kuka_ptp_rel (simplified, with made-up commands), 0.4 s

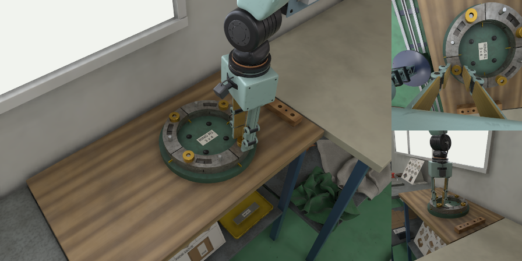R joints 83 36 126 0 18 115, 103 -605 902, 0 0 -100, -30 -95 0, 39. Torso joints 150. Base. Camera 554 -224 1585, -41 -53 -74, -76 65 -5

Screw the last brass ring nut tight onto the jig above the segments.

PTP_REL {A1 -0.02, A2 -0.01, A3 0.06, A4 -0.10, A5 -0.14, A6 -35.25}
